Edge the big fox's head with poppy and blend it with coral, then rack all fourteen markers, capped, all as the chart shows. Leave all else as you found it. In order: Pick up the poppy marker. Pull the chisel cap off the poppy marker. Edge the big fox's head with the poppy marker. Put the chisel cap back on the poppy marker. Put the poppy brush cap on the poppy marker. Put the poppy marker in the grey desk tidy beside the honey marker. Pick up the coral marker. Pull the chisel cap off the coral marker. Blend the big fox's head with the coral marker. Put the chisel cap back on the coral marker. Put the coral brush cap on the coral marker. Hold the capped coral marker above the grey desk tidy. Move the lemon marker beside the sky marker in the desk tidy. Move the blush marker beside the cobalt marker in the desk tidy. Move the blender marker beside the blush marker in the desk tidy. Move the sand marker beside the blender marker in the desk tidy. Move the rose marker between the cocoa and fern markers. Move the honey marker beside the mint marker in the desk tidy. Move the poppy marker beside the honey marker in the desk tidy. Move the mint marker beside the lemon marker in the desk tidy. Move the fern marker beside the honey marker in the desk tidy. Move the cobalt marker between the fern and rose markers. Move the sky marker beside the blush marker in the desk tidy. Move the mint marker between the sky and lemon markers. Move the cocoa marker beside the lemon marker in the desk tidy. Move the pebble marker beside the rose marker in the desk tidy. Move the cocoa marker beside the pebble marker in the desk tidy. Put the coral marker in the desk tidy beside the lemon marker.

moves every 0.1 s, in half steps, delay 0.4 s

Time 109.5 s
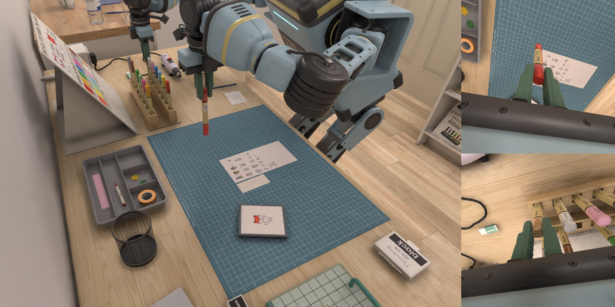C540 R426631542499600500545501411015e472586603 L487610438500600500585500552015e543575389

R500468500
R499444498
R502450485
R505468465
R509486437
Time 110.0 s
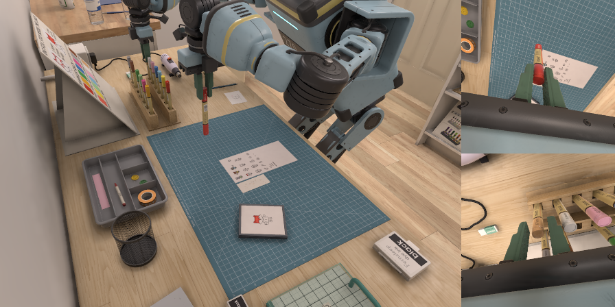C540 R426631542500600500545500411028e472586603 L487610438501600500585500552015e543575389

R513494413e485488432
R516500398
R515500394501500502500
R515500394
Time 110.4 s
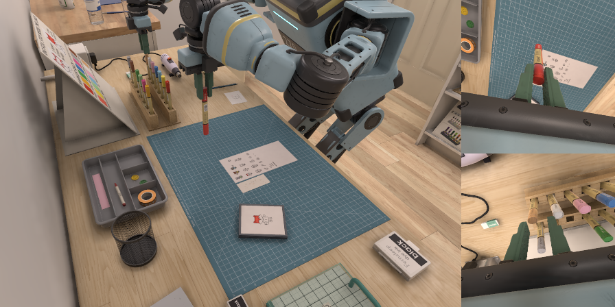C540 R426622539500600500545500411028e470582600 L487610438500600499585500552015e543575389

R515498394
R516498398
R516502402e513490409
R510508426e513492430
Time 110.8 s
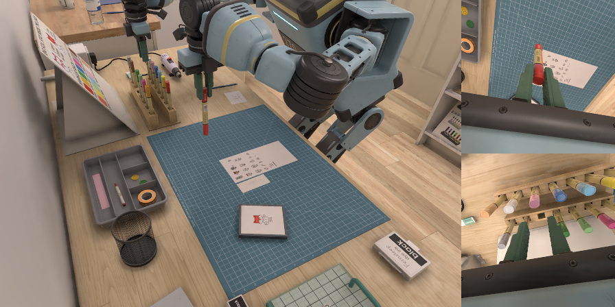C540 R429621518499600500545500411028e468581583 L487610438501600500585500552015e543576389

R506516455
R503536480
R500546494
R500542500
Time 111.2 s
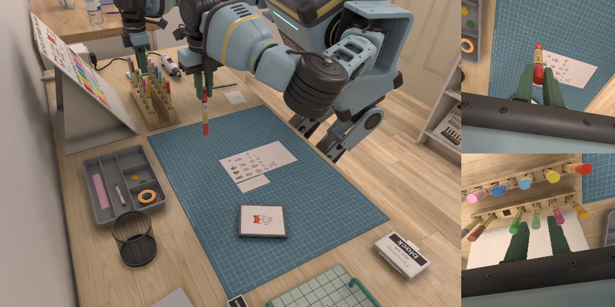C540 R432621496499600500545501411028e469580562 L487610438501600500585500552015e543575389

R500526500
R500512500
hold
hold
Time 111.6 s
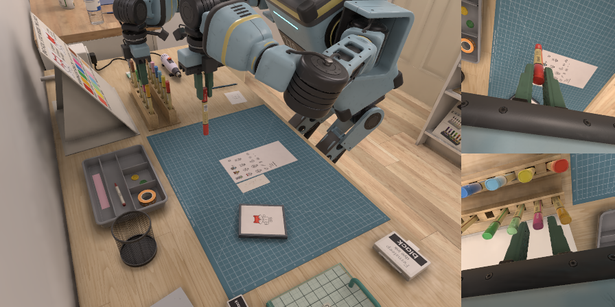C540 R433628490499600500545501411028e470582557 L487610438501600500585500552015e543575389

hold
R500500500500500500471
hold
hold
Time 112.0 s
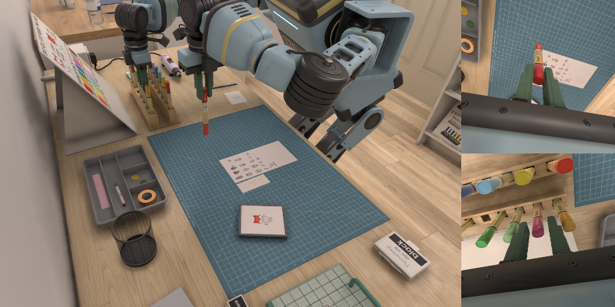C540 R433631490499600500545501411028e470584557 L487610438500600500585500552015e543575389

hold
R500488500
R500466500
R500444500
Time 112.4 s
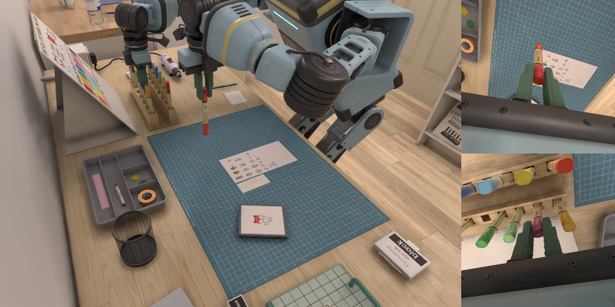C540 R433631490499600500545501411015e470584557 L487610438501600500585500552015e543575389

R500434500
R507442504
R521462515e495478524
R523482535
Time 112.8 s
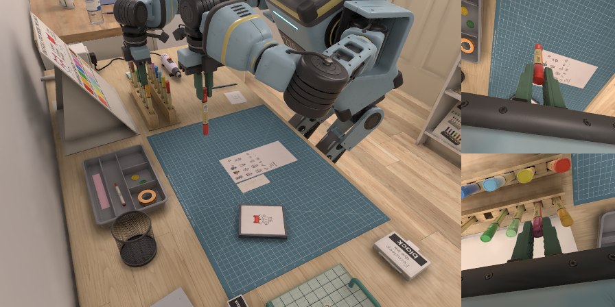C540 R433627490499600500545501411014e470583557 L487610438501600500585500552015e543575389

R512492563
R489498584
R465502597
R449504590
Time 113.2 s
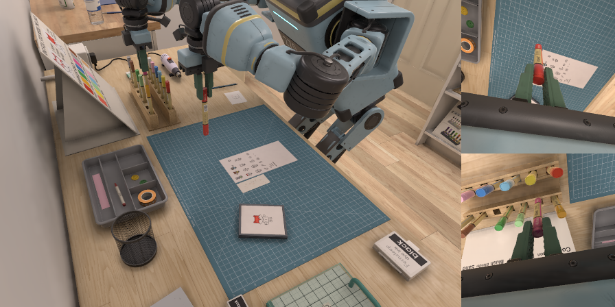C540 R436616492498600500545501411014e470577559 L487610438501600500585500552015e543575389

R437506572e501496539
R441506542
R453506509
R469506492
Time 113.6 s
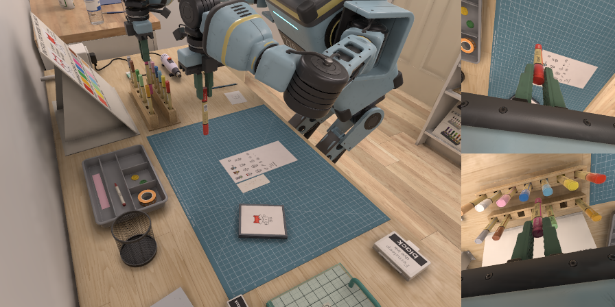C540 R432616510499600500545500411014e468578575 L487610438500600500585500552015e543575389

hold
hold
hold
hold
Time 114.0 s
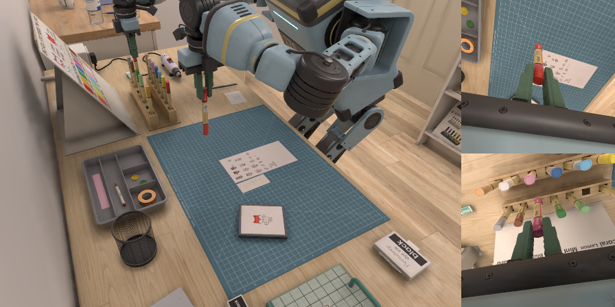C540 R420617517499600500545500411014e468578577 L487610438501600500585500552015e543575389

hold
R500504500500502500500
R500510500
R500518500
R500524500
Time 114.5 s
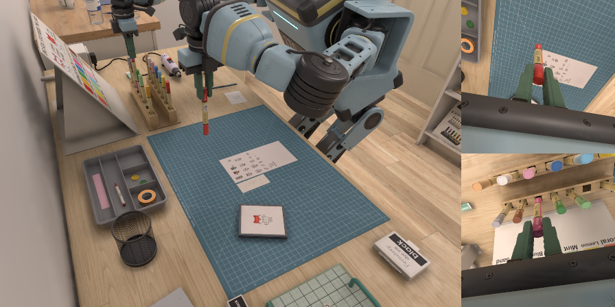C540 R420617517499600500545501411014e468578576 L487610438501600500585500552015e543575389

R500542500
R499558498
R500552500
R500534500
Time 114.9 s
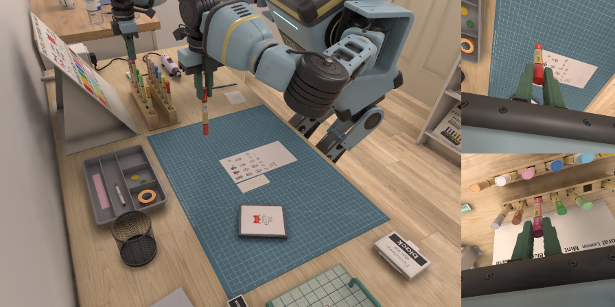C540 R420619517499600500544501410014e468579576 L487610438500600500585500552015e543575389

R500516500
R500506500
hold
hold
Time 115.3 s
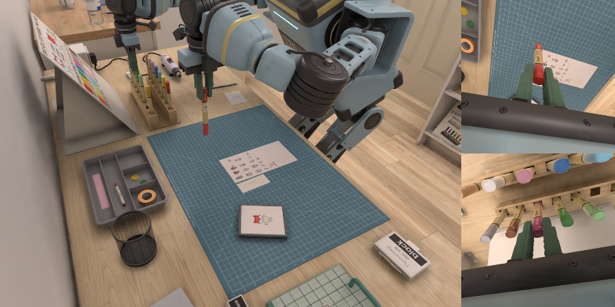C540 R419629517499600500544501410014e468584576 L487610438501600500585500552015e543575389

R500502500500500500514
hold
hold
hold
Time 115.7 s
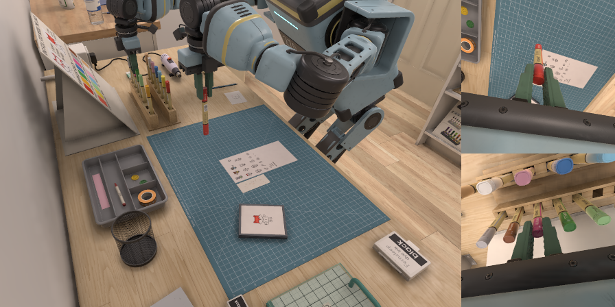C540 R420631517499600500544501410014e468585577 L487610438500600500585500552015e543575389

R498484501
R498454501
R504444493
R511456480e499472482
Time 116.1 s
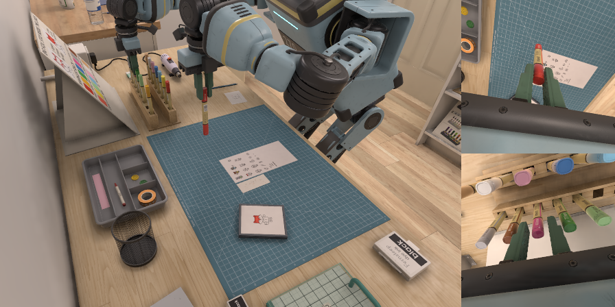C540 R420632517499600500544501410028e468585577 L487610438501600500585500552015e543575389

R521478457e502480470
R533492432
R542498415
R546500408
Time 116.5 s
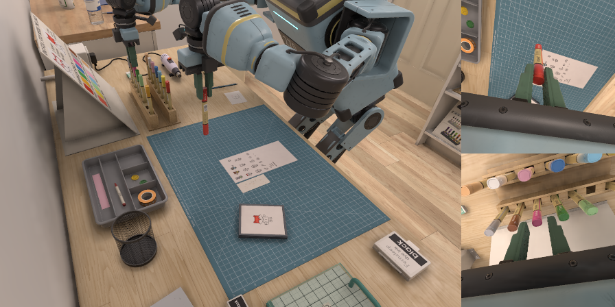C540 R420623516499600500544501410028e468582576 L487610438501600500585500552015e543575389

R546500406
R545500410
R539504424
R524510447
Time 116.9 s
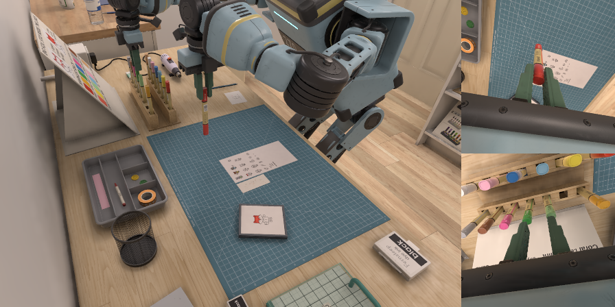C540 R427621501499600500544501410028e468579567 L487610438501600500585500552015e543575389

R515526471e507508475
R505542488e501512496
R499544498e499522504
R501534502e497518505
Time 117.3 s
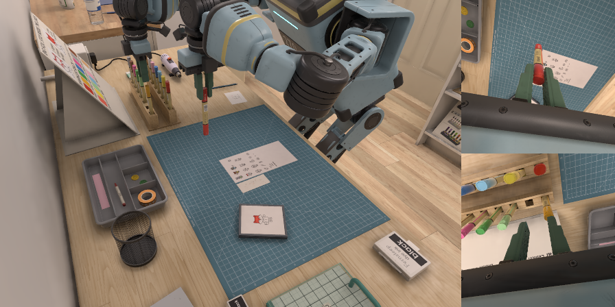C540 R436622483499600500544501410028e472579552 L487610438501600500585500552015e543575389

R500518500e499508504
hold
hold
R500500500
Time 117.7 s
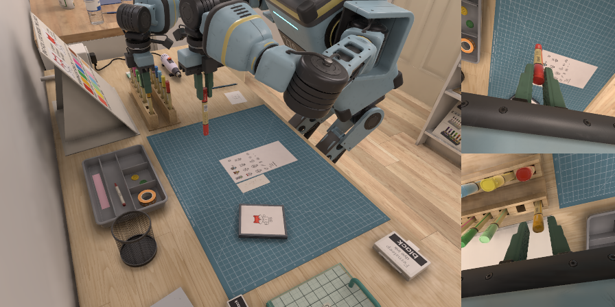C540 R437629481499600500544501410028e473582549 L487610438501600500585500552015e543576389

hold
R500500500500500500471
hold
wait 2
R500488500
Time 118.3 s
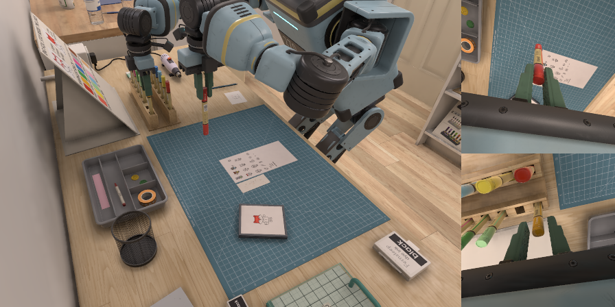C540 R437631481498600500544501410028e473583549 L487610438500600500585500552015e543575389

R500466500
R500444500
R500434500
R496444509
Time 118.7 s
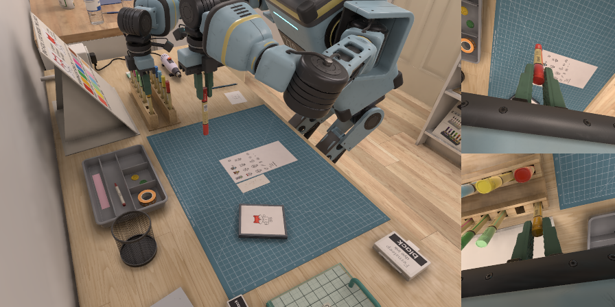C540 R437631481498600500544501410015e473583549 L487610438501600500585500552015e543575389

R489466526
R480488539
R477500542
R482504532
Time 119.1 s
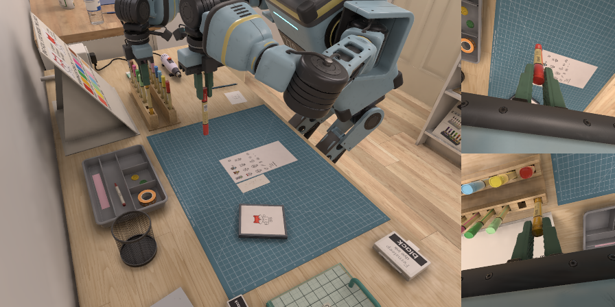C540 R437621481498600500544501410015e473578548 L487610438501600500585500552015e543575389

hold
R499502502
hold
hold
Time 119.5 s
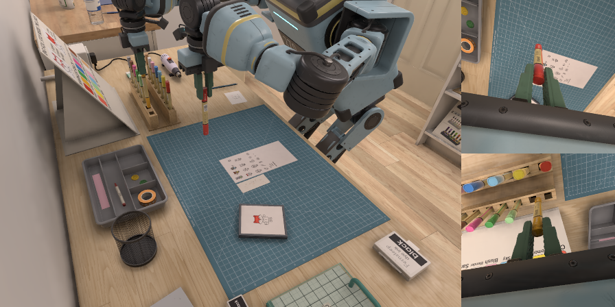C540 R433617488498600500544501410015e471577554 L487610438501600500585500552015e543575389

hold
R500504500
R500510500
R500516500
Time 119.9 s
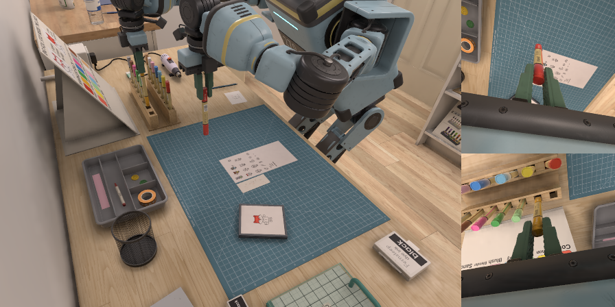C540 R432617490499600500544501410015e471577555 L487610438501600500585500552015e543575389

R500522500
R500542500
R500558500e498524507
R500552500
R500536500
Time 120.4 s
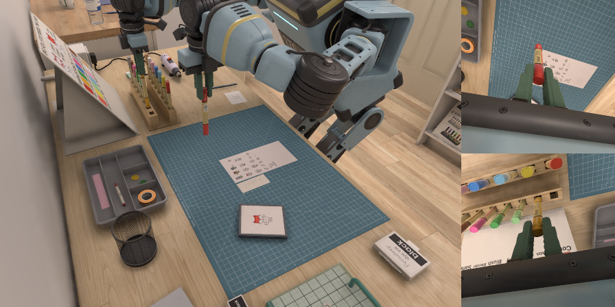C540 R432619490499600500544501410015e471578555 L487610438500600500585500552015e543575389

R500518500
hold
hold
R500500500500500500514
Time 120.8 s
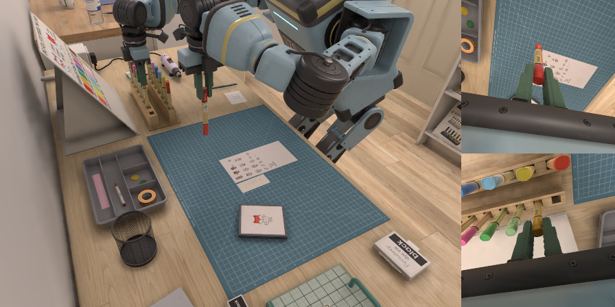C540 R432629490499600500544501410015e470583556 L487610438501600500585500552015e543575389

hold
hold
hold
R500496500
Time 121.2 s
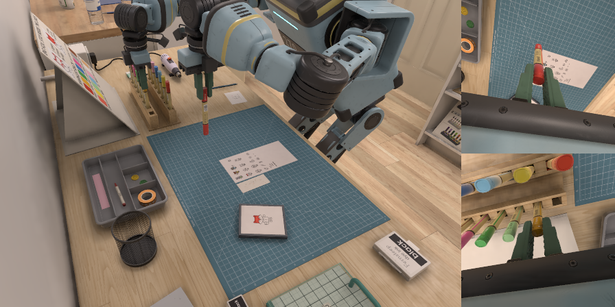C540 R432631490498600500544501410015e470584557 L487610438501600500585500552015e543575389

R500470500
R504446501
R518448499
R537468498
R561484495
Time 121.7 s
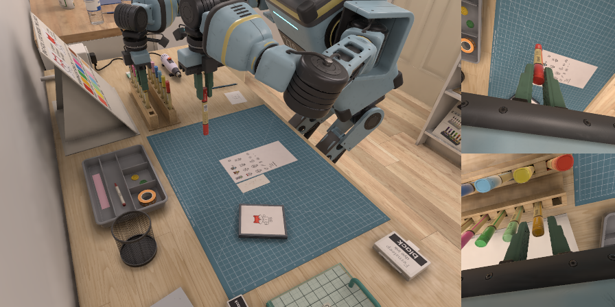C540 R432631490498600500544501410029e470584557 L487610438501600500585500552015e543575389

R581494493e495504524
R574506496e496506522
R551518496
R524536497499500498500
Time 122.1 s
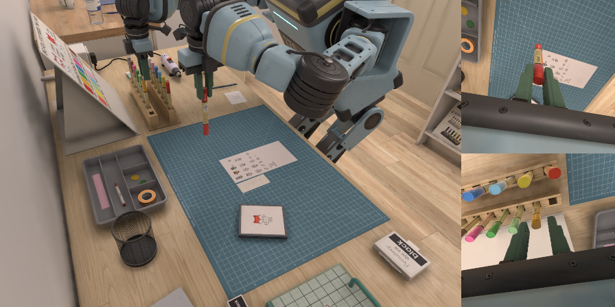C540 R436622489498600500544501410029e470580558 L487610438500600500585500552015e543575389

R508548500
R500540500
R500526500
R502512499
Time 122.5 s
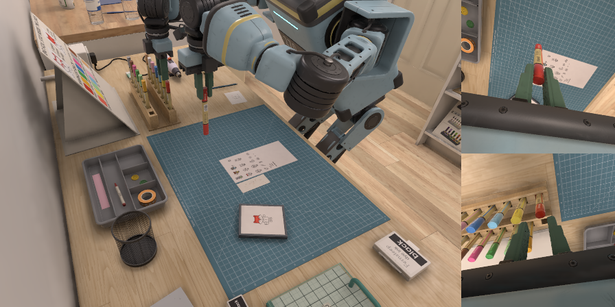C540 R451623488498600500544501410029e469582562 L487610438500600500585500552015e543575389

hold
hold
R498500501500500500471
hold
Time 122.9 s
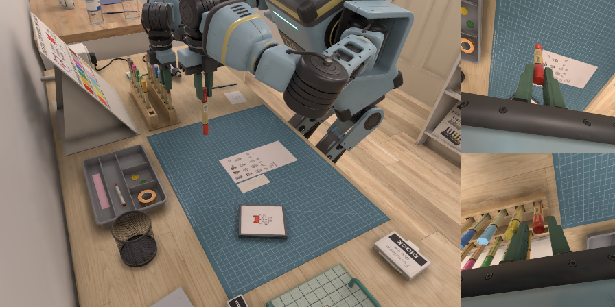C540 R452631488499600499544500410029e469586563 L487610438501600500585500552015e543575389

R500500500
hold
R500496500
R500478500
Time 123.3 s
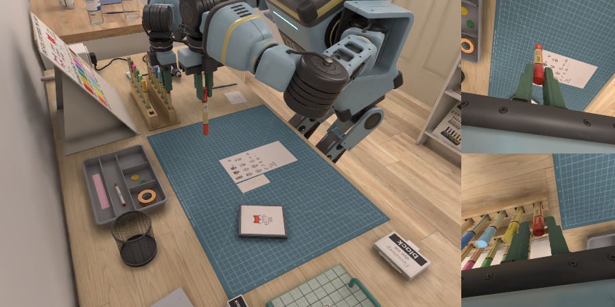C540 R452631488499600500544500410019e469587563 L487610438501600500585500552015e543575389

R500454500
R500438500
R498434499
R488454493
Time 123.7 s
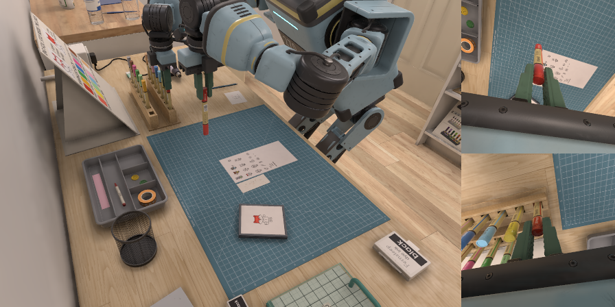C540 R452631488499600500544500410014e469587563 L487610438501600500585500552015e543575389

R473474485
R451494474
R437502468
R444506472
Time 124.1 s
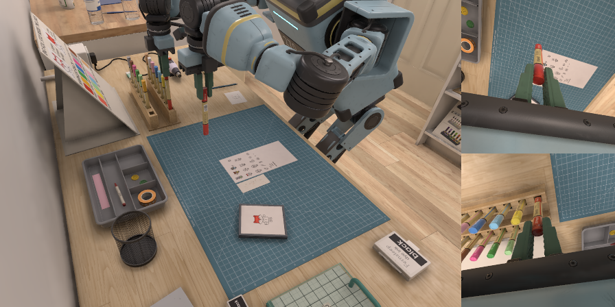C540 R451618488499600499544500410014e469581562 L487610438500600500585500552015e543575389

R461504480
R481502491
hold
hold
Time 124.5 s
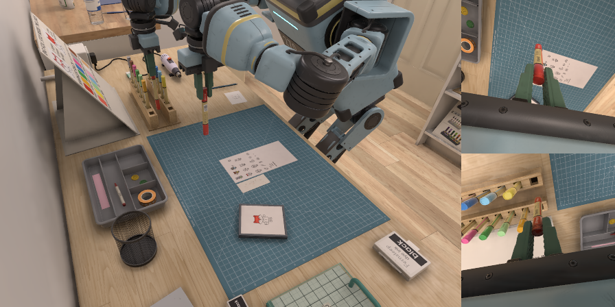C540 R441616483500600500544500410014e472578553 L487610438501600500585500552015e543575389

R498506499
R498512499e500498500
R499518498
R500522500
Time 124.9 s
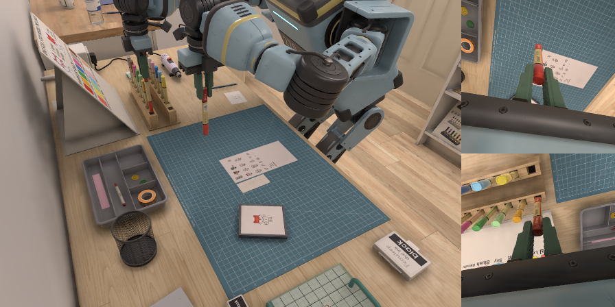C540 R437617481499600500544500410014e473577548 L487610438500600500585500552015e543575389

R500542500
R500556500
R500554500
R500536500
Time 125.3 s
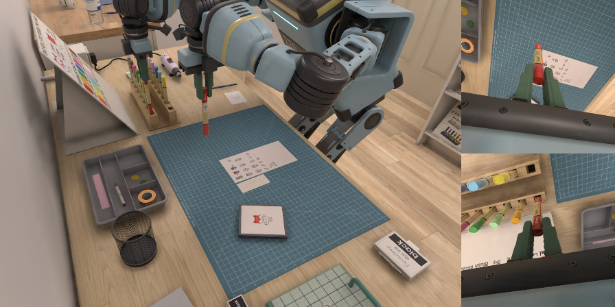C540 R437620481499600500544500410014e473577548 L487610438500600500585500552015e543575389

R500518500
hold
hold
hold
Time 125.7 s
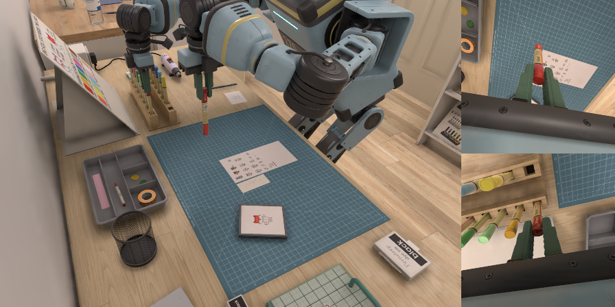C540 R437630481499600500544500410014e473583549 L487610438501600500585500552015e543575389

R501502502500500500514
hold
hold
hold
R500484500
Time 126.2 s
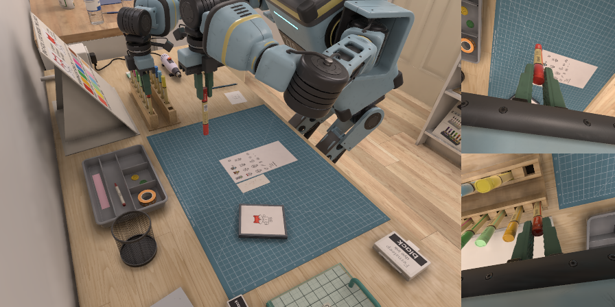C540 R437631481499600499544500410014e473584549 L487610438500600500585500552015e543575389

R498456501
R494444508
R490456522
R478478548
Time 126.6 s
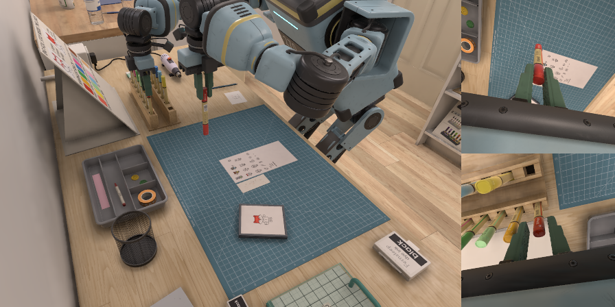C540 R437631481499600500544500410028e473584549 L487610438501600500585500552015e543575389

R463492573e483494563
R462502578e483500563
R471510558e489504547
R484528532
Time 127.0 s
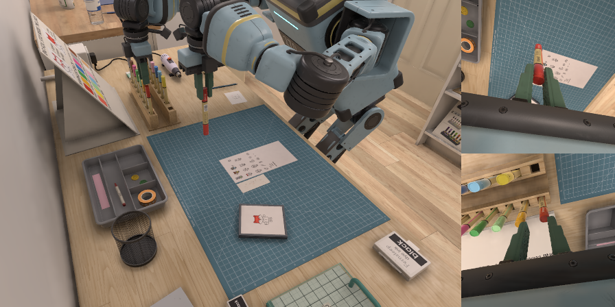C540 R435622484498600499544500410028e472580550 L487610438500600500585500552015e543575389

R493542512
R499546502
R501534502
R500518500
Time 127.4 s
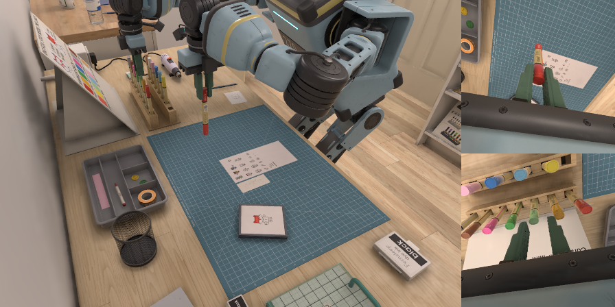C540 R428623498499600499544500410028e469580562 L487610438501600500585500552015e543575389

hold
hold
R500500500
hold
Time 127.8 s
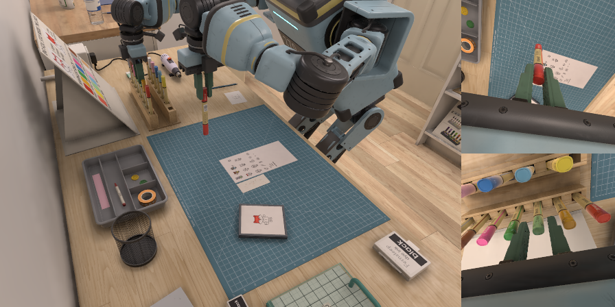C540 R428631499499600499544500410028e469584564 L487610438501600500585500552015e543575389

R500500500500500500471
hold
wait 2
R500488500
R500466500
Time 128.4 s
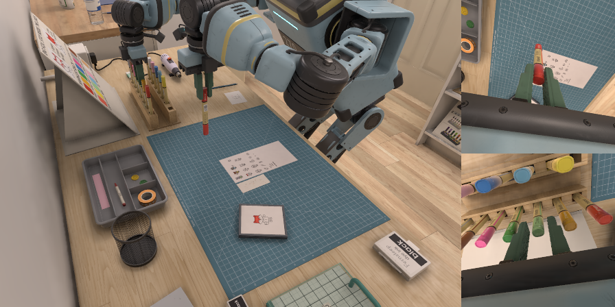C540 R428631499499600500544500410022e469585564 L487610438501600500585500552015e543575389

R500444500
R500434500
R509442504
R527462509e497480520
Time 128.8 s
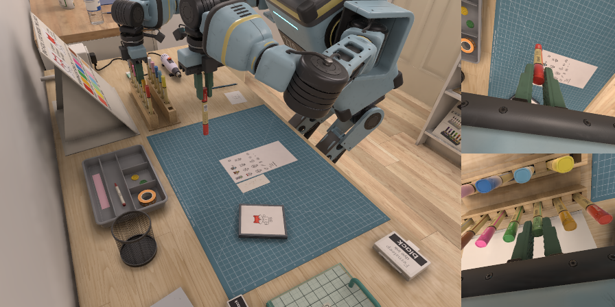C540 R428631499499600500544500410014e469584564 L487610438501600500585500552015e543575389

R545482496e497488518
R559492466
R565502444
R569502435
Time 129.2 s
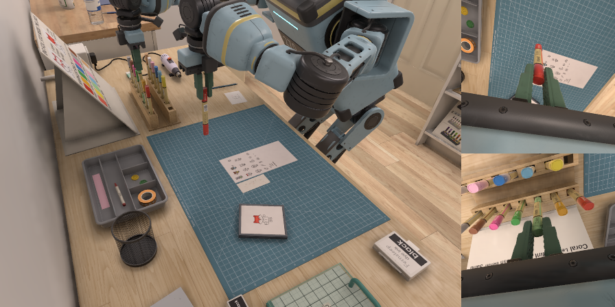C540 R429618499499600499544500410014e469579564 L487610438501600500585500552015e543575389

R563508453
R552506485
R533504505
R515502508
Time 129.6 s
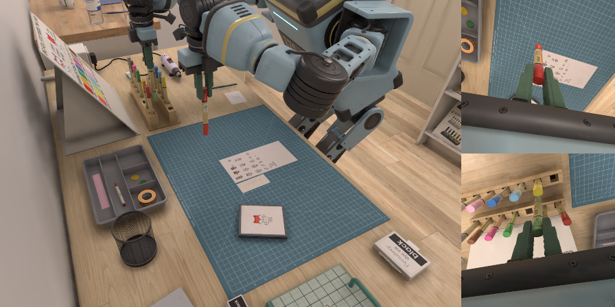C540 R440616493498600499544500410014e469577563 L487610438500600500585500552015e543576389

hold
hold
hold
hold
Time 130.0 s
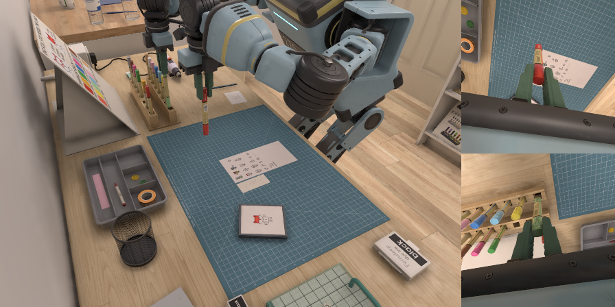C540 R451617488498600499544500410014e469579561 L487610438500600500585500552015e543576389

R499506498
R499512498
R502516499
R500522500
R500542500
